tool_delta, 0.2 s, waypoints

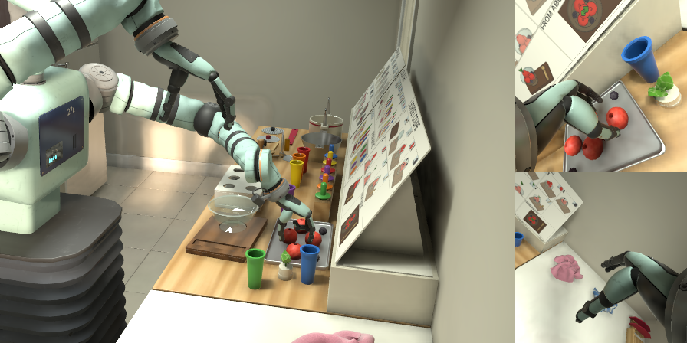R -83 235 812, 0 100 0, 98 0 -19, 81, tips 13 -10 103, 18 89 104, 3 90 105. L 115 641 1212, 0 100 0, -100 0 2, 36, tips 13 -6 105, 13 -73 105, 5 -36 63. Base. Camera 697, 1 36 93, 100 -3 0

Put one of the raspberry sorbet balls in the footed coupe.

R500500500 L500500503500500500501t500500500i500500500m500500500 B500500500
